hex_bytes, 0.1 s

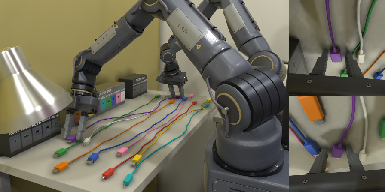R 155 329 1307, 25 91 34, -80 0 60, 38. L -213 330 811, -16 90 -40, 92 -1 -39, 34. Base. Camera 345, 0 25 97, 100 0 0

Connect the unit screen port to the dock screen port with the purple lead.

800800800800800800FF9800800800800800800FFF800800800
